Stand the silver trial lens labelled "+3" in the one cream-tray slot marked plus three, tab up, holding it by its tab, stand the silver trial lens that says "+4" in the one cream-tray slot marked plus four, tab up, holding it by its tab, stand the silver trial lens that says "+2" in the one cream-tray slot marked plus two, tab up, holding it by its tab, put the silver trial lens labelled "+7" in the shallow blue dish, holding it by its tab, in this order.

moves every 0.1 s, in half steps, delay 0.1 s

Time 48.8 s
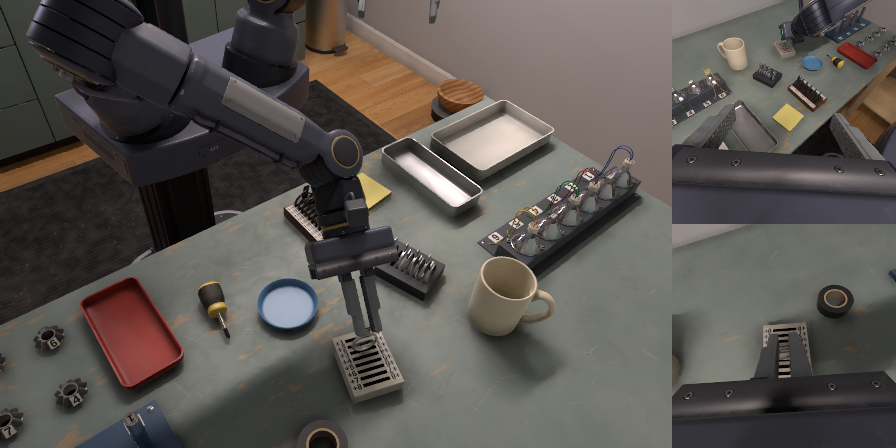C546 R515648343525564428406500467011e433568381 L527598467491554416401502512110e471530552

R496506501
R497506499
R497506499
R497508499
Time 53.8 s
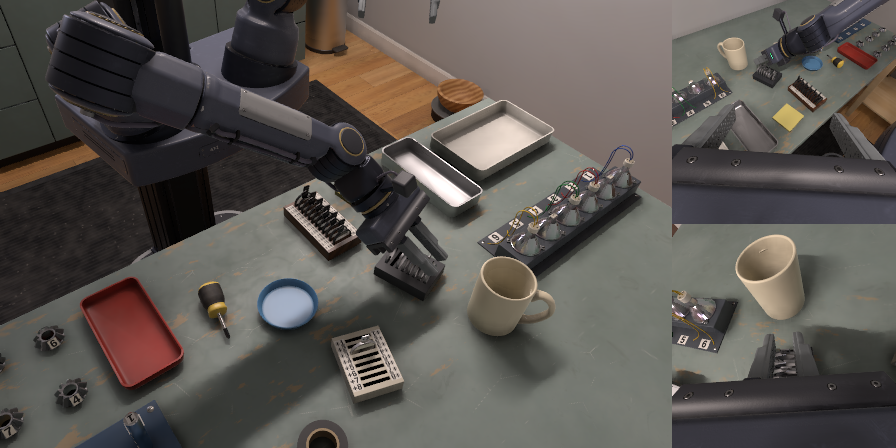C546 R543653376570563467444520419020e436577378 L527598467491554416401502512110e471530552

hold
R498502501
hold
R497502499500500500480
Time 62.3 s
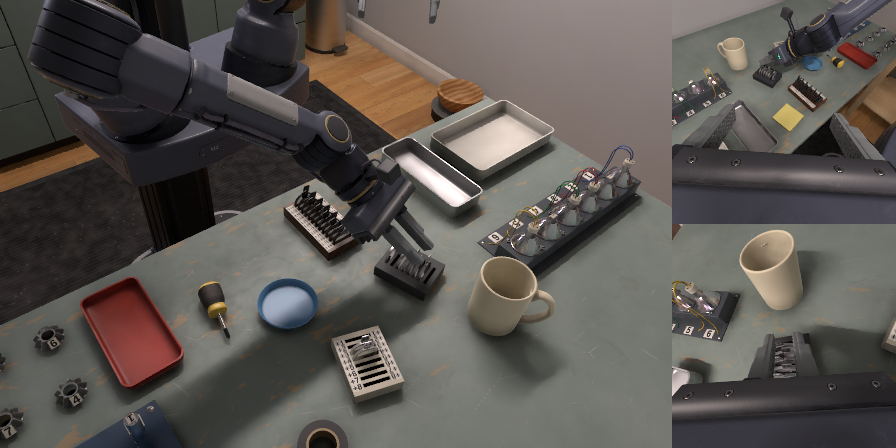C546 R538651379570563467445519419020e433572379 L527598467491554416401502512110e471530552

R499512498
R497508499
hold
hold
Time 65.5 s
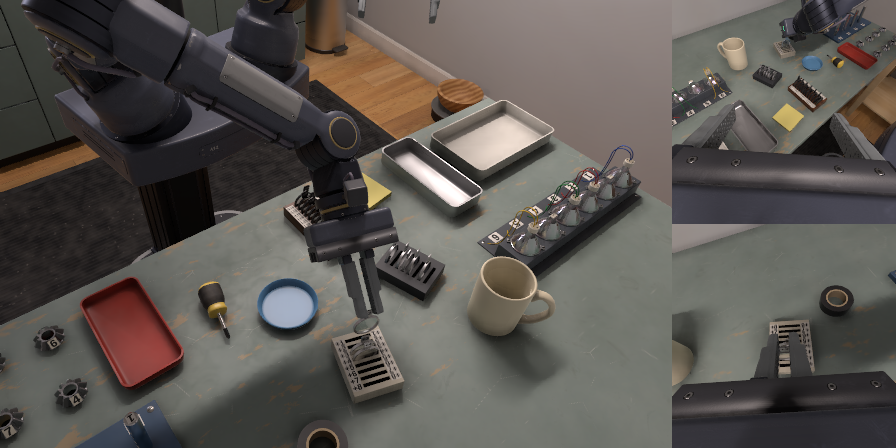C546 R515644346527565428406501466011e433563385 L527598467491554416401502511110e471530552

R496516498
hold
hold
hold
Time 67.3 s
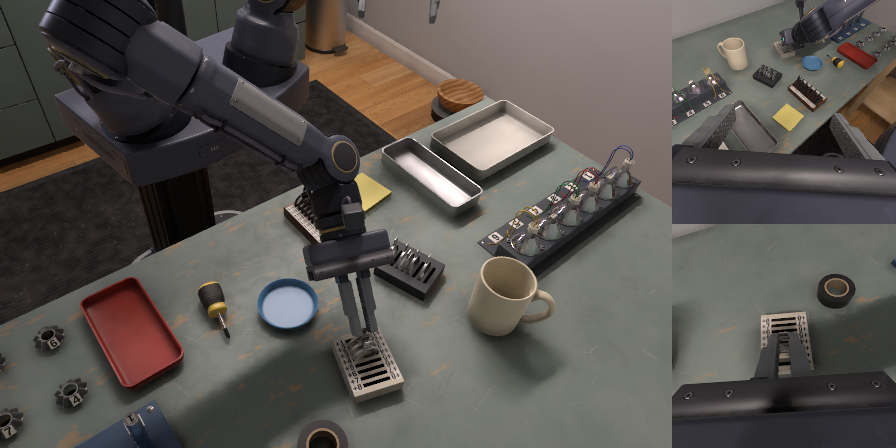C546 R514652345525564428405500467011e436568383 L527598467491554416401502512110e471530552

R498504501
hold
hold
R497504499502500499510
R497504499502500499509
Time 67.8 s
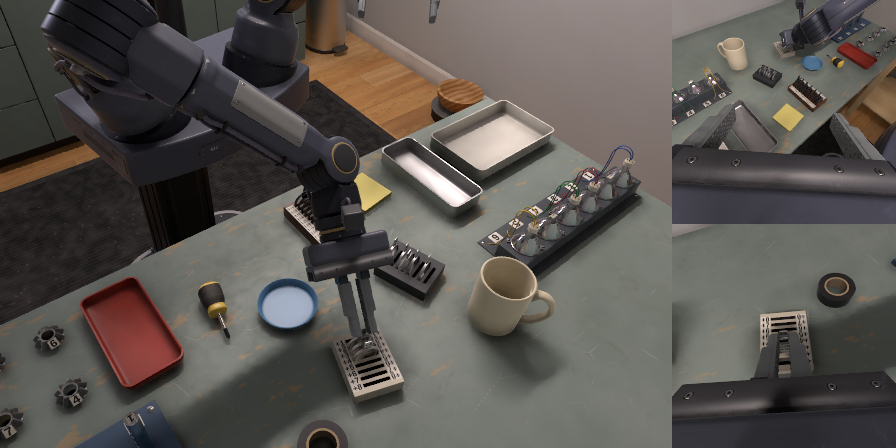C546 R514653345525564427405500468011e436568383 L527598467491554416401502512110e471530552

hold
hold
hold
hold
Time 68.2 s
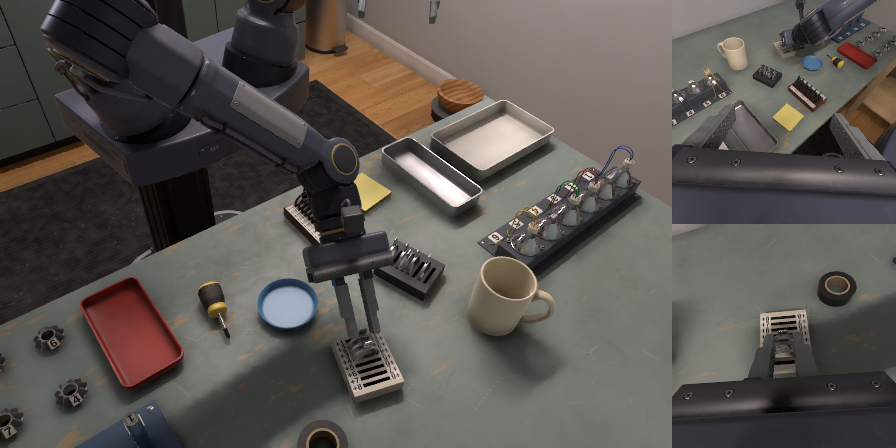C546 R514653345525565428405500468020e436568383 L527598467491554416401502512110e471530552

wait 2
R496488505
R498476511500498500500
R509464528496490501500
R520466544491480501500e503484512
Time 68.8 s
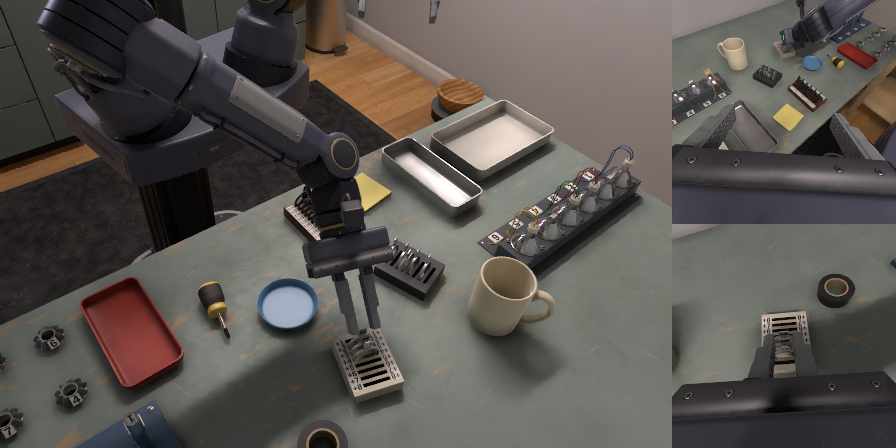C546 R514650346525564428406500467020e435566384 L527598467491554416401502512110e471530552

R536476560487472502500
R545490566487466502500
R553498571485462503500
R552500569485462503500
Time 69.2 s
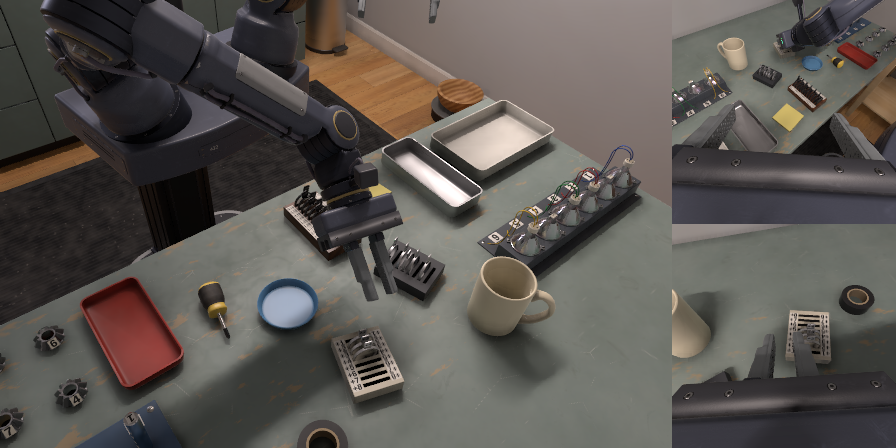C546 R521645358538559429413496450020e437564386 L527598467491554416401502512110e472530552

R551500572485462503500
R551500572484462501500
R548502567486464500500
R543506560487466502500
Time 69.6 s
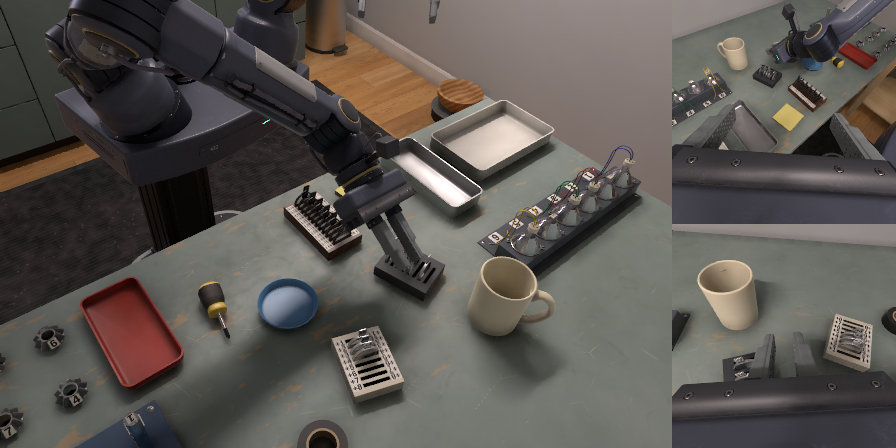C546 R531645370553554434428488432020e443565389 L527598467491554416401502512110e472530552

R533512541491476501500
R522516526494484502500
R512516511
R504512502
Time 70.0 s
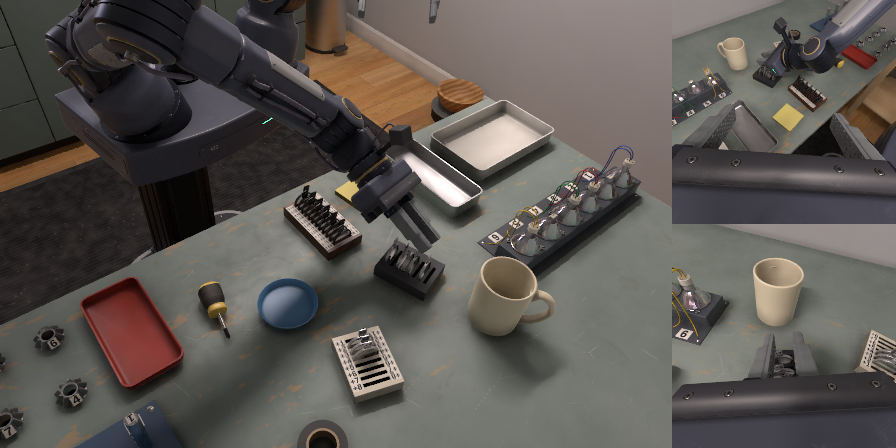C546 R541647381565549443444481420020e447567391 L527598467491554416401502512110e471530552

R498508497
hold
hold
hold
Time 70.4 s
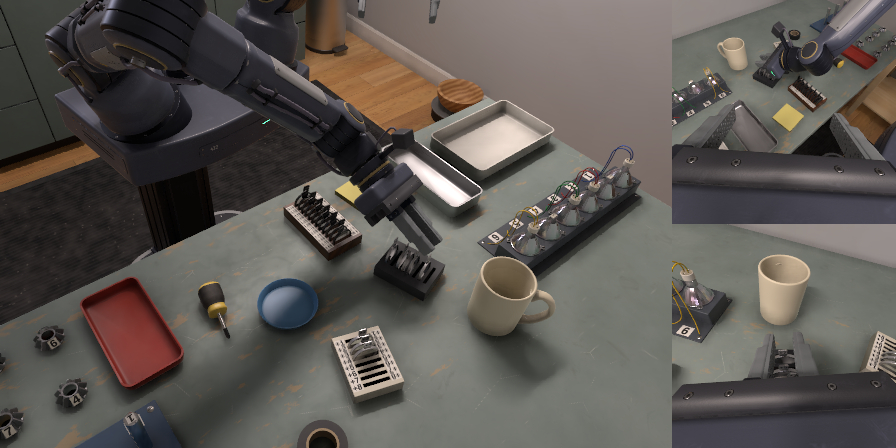C546 R542648381566549443445480419020e448568390 L527598467491554416401502512110e471530552

R499504498
R499510498
R501516497
R499520496
R501520494
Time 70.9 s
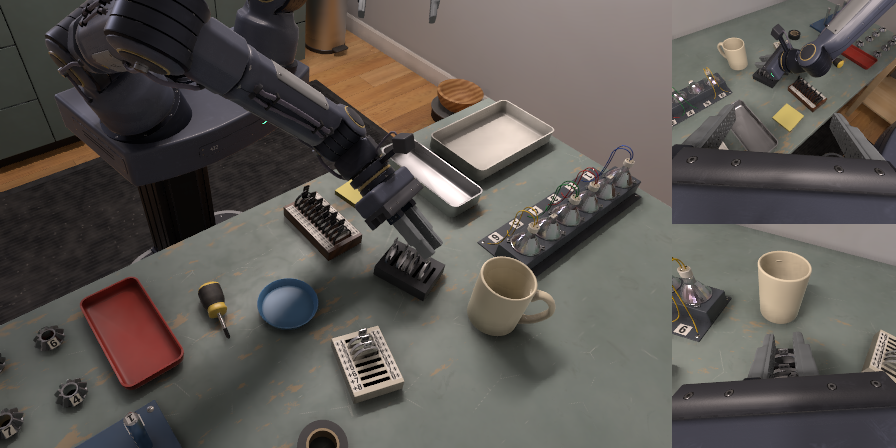C546 R542650381566549443445480419020e449570390 L527598467491554416401502512110e471530552

R502518496
R502514499
R499510498
hold
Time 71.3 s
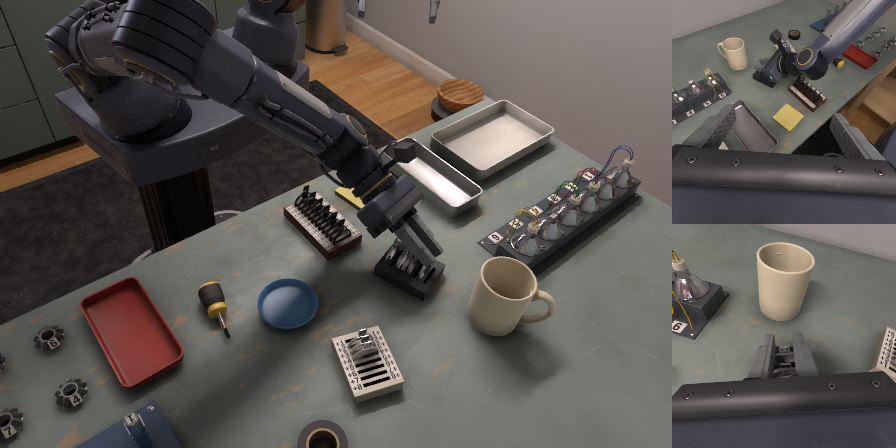C546 R543654380566549443445480419020e451573390 L527598467491554416401502512110e471530552

R497502499
hold
hold
R497500499500500500480
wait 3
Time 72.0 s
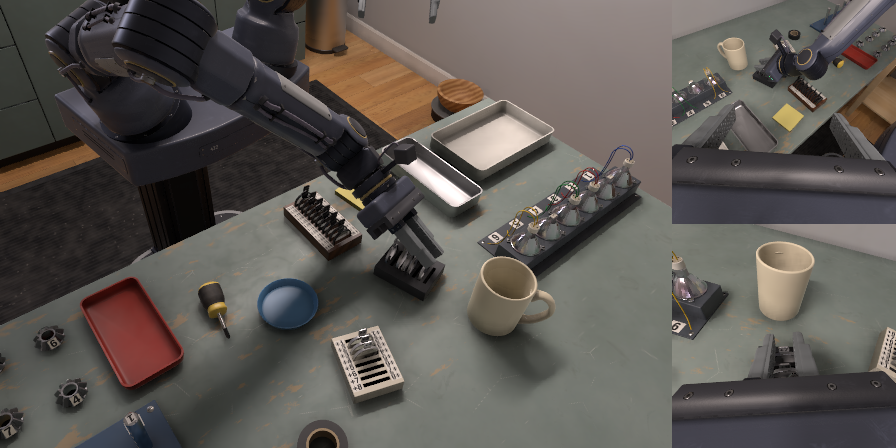C546 R543654380566549443445480419016e451573389 L527598467491554416401502512110e471530552

hold
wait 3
R496490501
R497478502
R498458501
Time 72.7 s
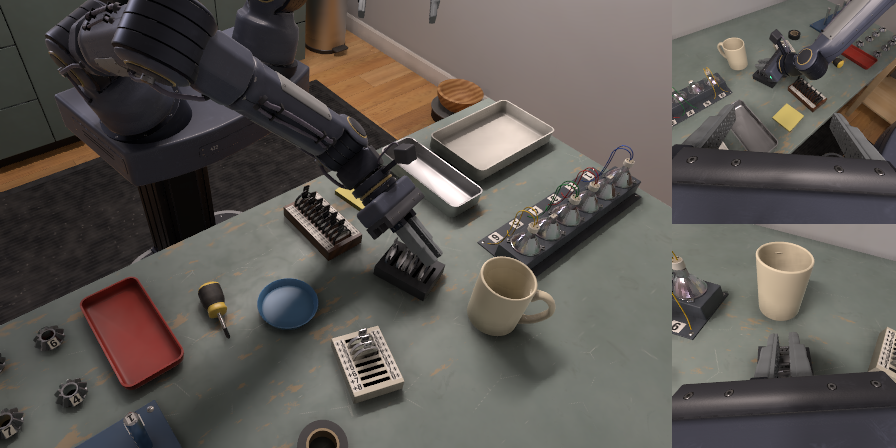C546 R543653380566549443445480419011e450572389 L527598467491554416401502512110e471530552

R494446499
R483442492507500507500
R467454486513500515500
R449480479521502524500
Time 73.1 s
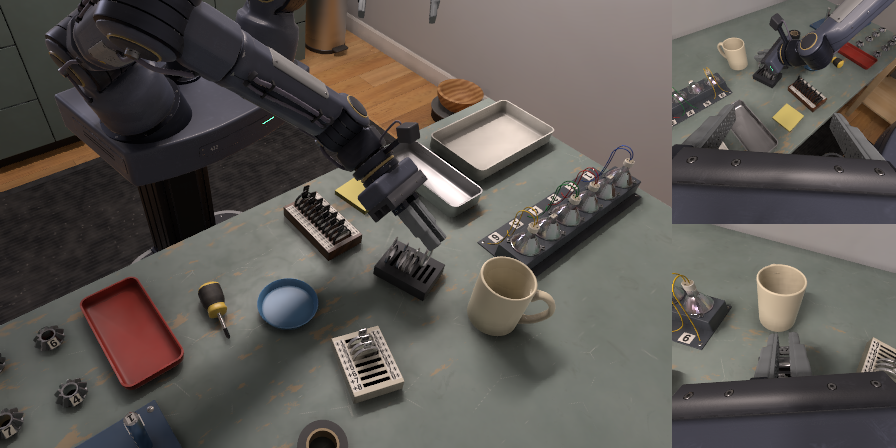C546 R542643380565551444445480419011e446565391 L527598467491554416401502512110e471530552

R435508476526502531500
R432520474530502533500
R431522477530502533500
R430522475529502536500e465506478
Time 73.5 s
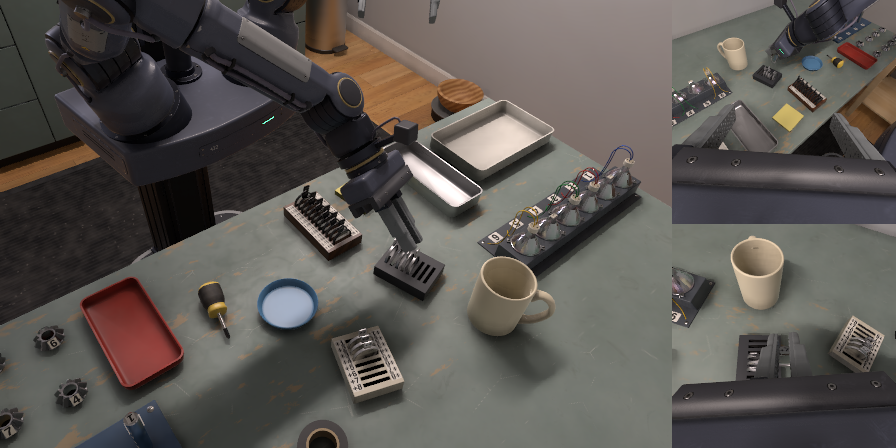C546 R532641376554569452447483417011e435556392 L527598467491554416401502512110e472530552

R428524476529502536500
R429524478529502536500
R429522478531502535500
R428522479531502535500
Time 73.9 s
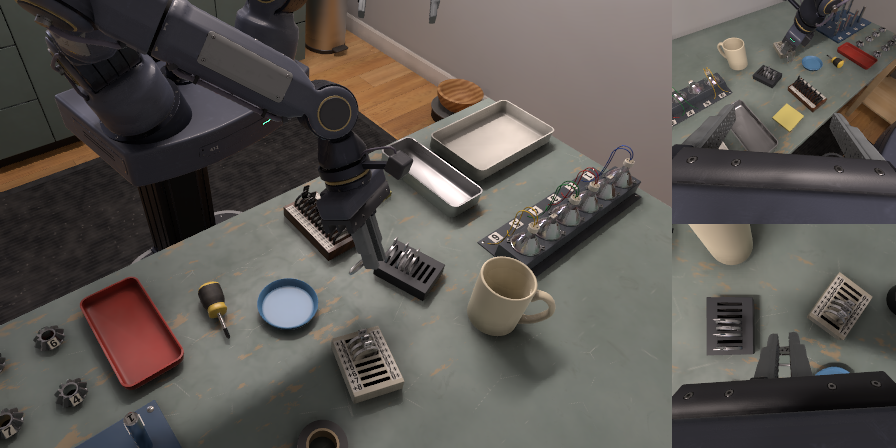C546 R517646370532590469449489415011e428557387 L527598467491554416401502512110e471530552

R428520479528502534500
R428518479528500534500
R430520480528500534500
R436524481527502533500
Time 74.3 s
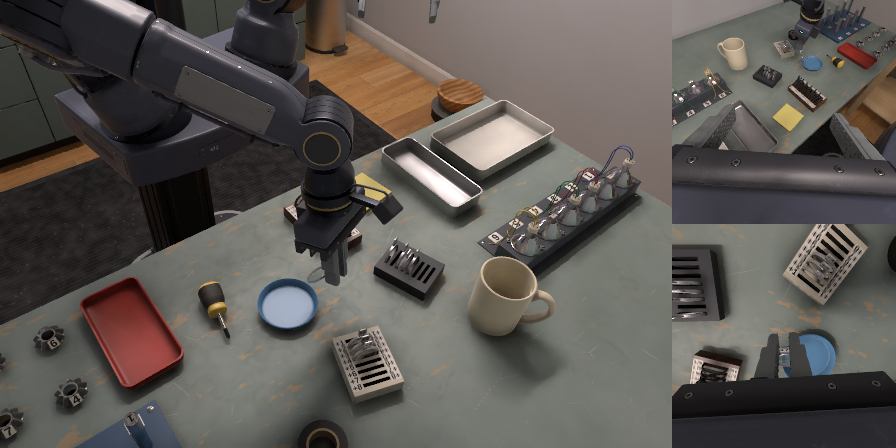C546 R502650366508599489450495413011e424563382 L527598467491554416401502512110e471530552

R447530485522502526500
R463534489514500517500
R478534493506500508500
R492526498
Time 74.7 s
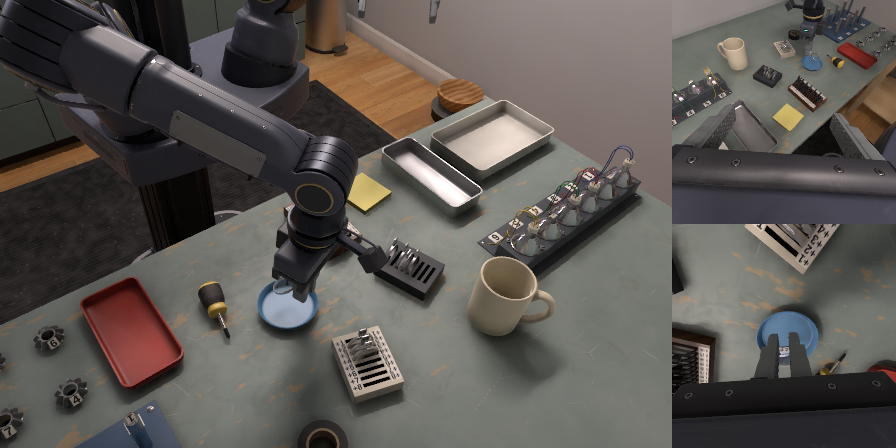C546 R492655363490599506450500413011e425570378 L527598467491554416401502512110e471530552

R497516499500500500500
R497510499
R497504499
hold
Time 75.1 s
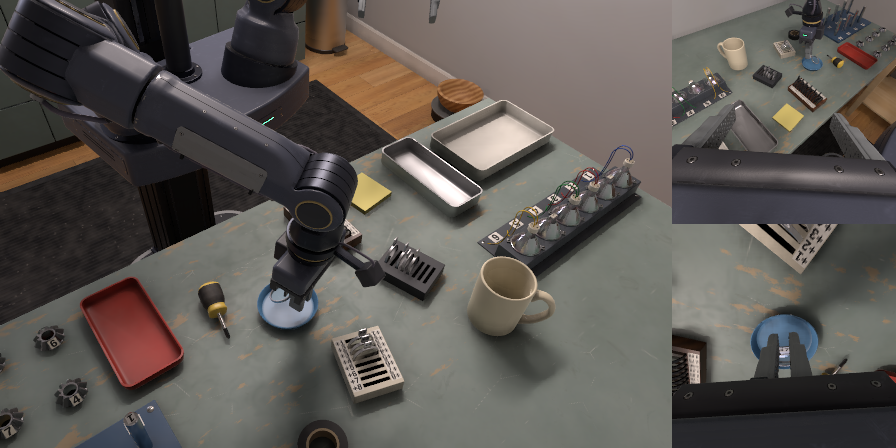C546 R491659363489599506450500413011e426572377 L527598467491554416401502512110e471530552

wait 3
R498506501
R498510501
R498514501
R497514499
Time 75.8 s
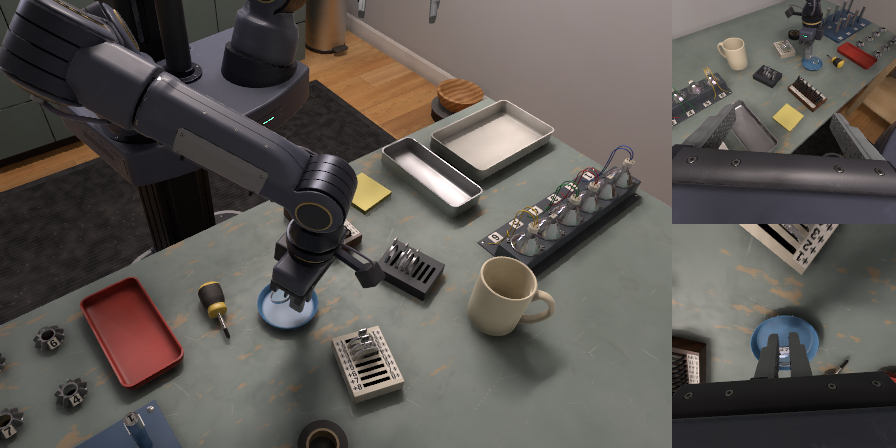C546 R491660363489599506450500413011e426573377 L527598467491554416401502512110e471530552

R497514499
R497512502
R497512502
R498512501
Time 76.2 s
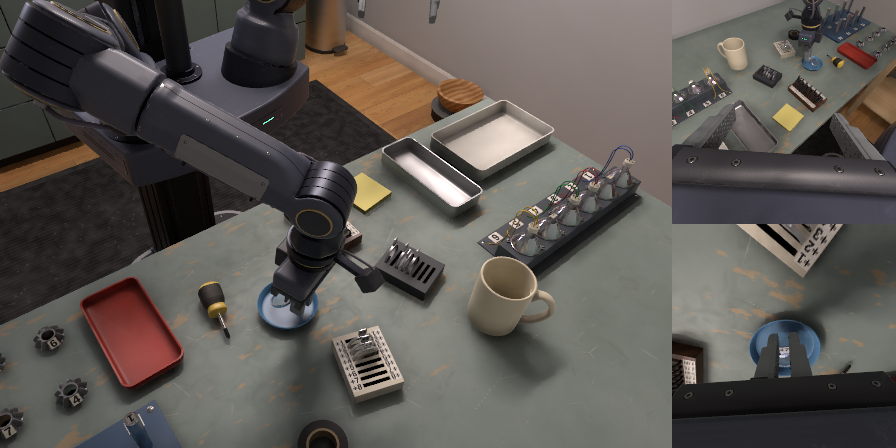C546 R492662363489599506450500413011e427574376 L527598467491554416401502512110e471530552

R497510499
R498508501
R497500499
hold
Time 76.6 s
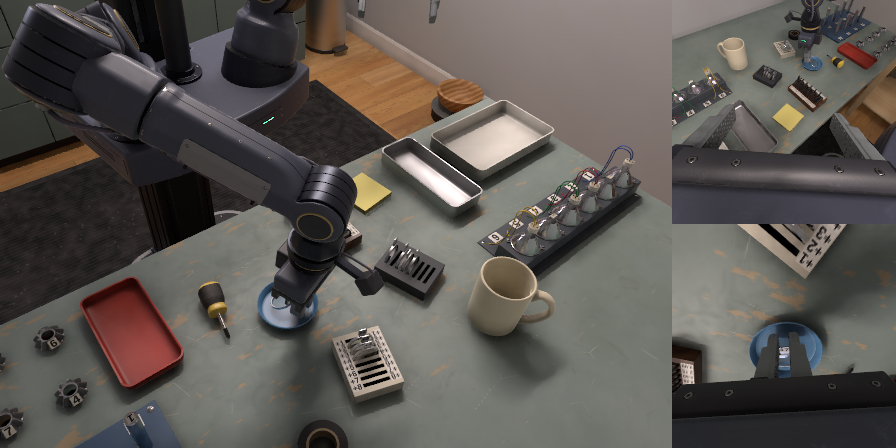C546 R492664363489599506450500413011e427575376 L527598467491554416401502512110e471530552

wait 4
R497502499500500500511
hold
hold
hold
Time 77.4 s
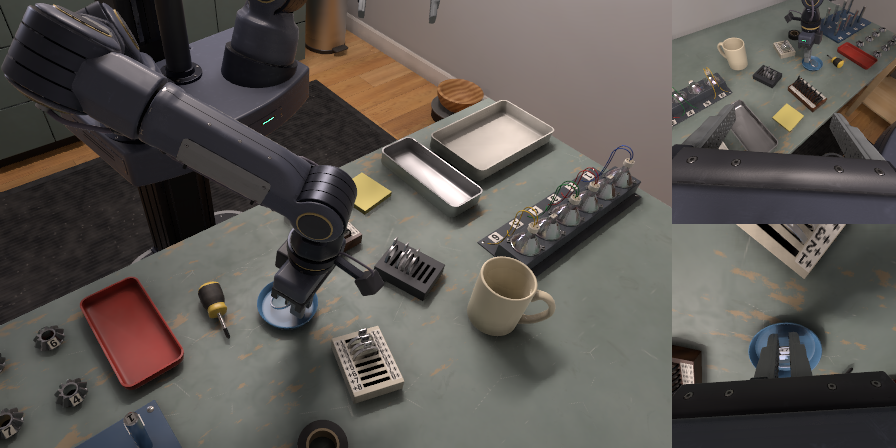C546 R492664363489599506450500413011e427574376 L527598467491554416401502512110e471530552

hold
hold
hold
hold
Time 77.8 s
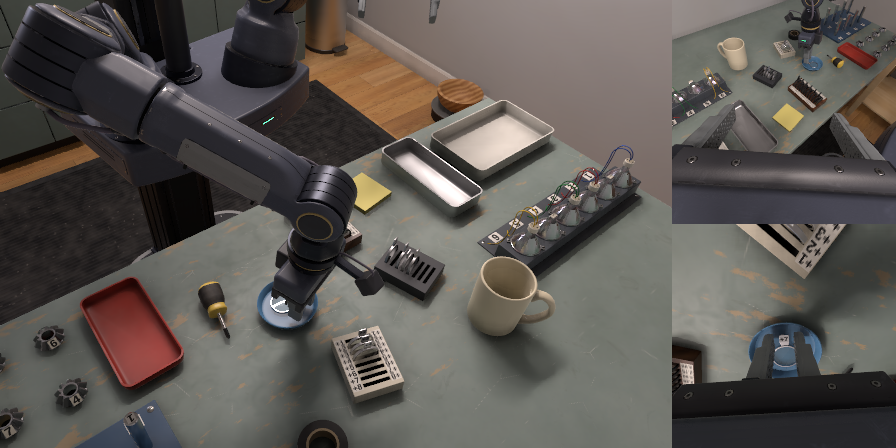C546 R492664363489599506450500413022e427574376 L527598467491554416401502512110e471530552

R498488501
R500474500499500498500
R500458500494500495500
R497448502488500486500
R492444506479500476500
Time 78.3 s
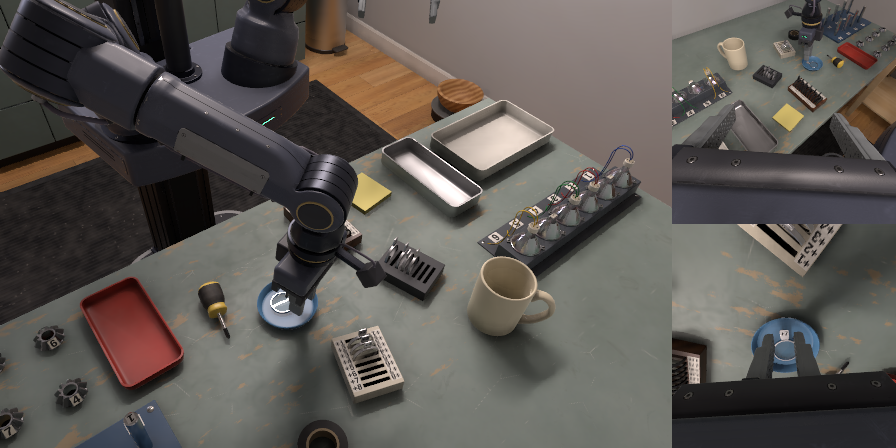C546 R492659363490599505450499413022e426571377 L527598467491554416401502512110e471530552

R486448507470500467500
R485448510465500463500
R483448511465500463500
R485452510469500465500
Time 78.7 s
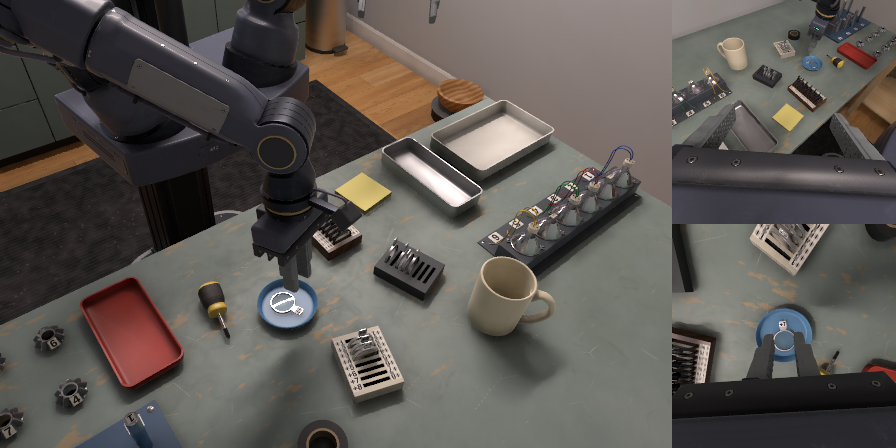C546 R491649364508599488450494414022e413556384 L527598467491554416401502512110e471530552

R487458509473500470500
R490468507480500477500
R492480506488500486500
R494490502494500492500
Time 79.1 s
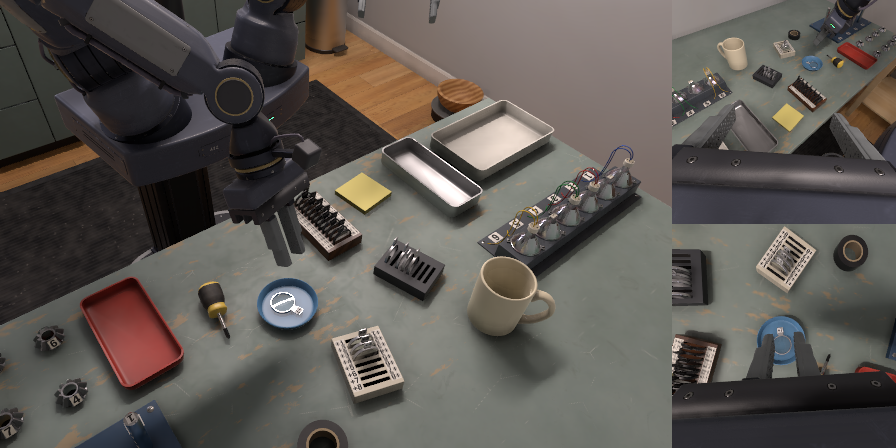C546 R488638366531589466447486416022e403545395 L527598467491554416401502512110e472530552

R494496502497500495500
R496500501
hold
hold
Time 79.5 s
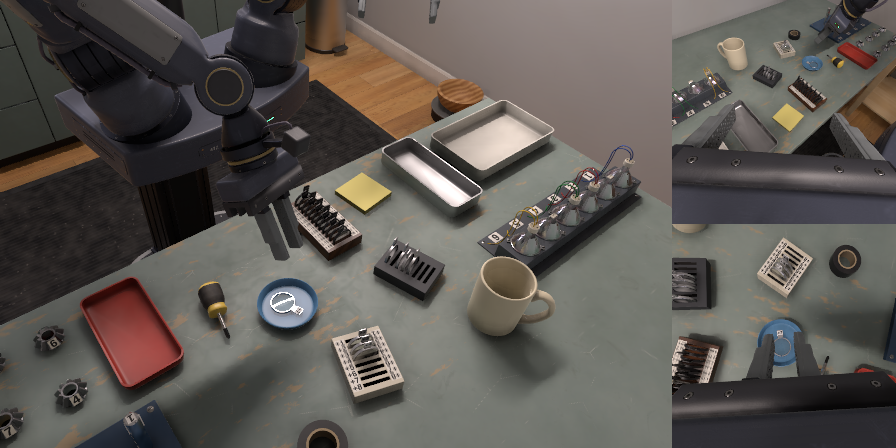C546 R488636367535586463447486417022e402543397 L527598467491554416401502512110e472530552

hold
hold
hold
hold
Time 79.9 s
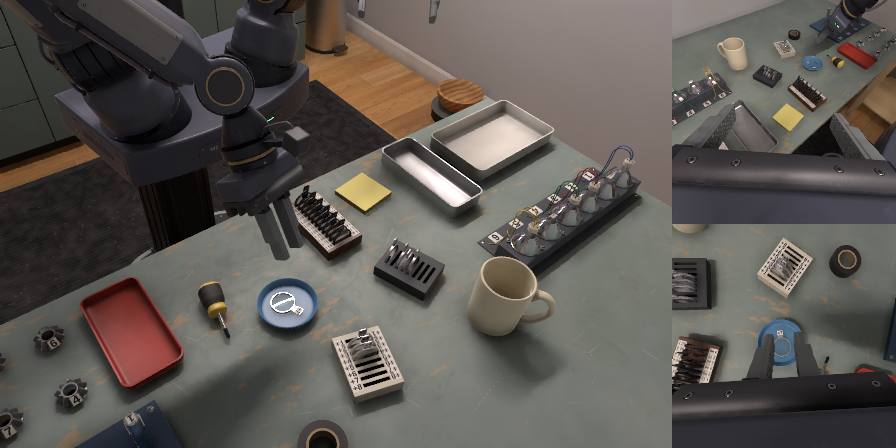C546 R488636367534586463447486417022e402543397 L527598467491554416401502512110e471530552

hold
hold
hold
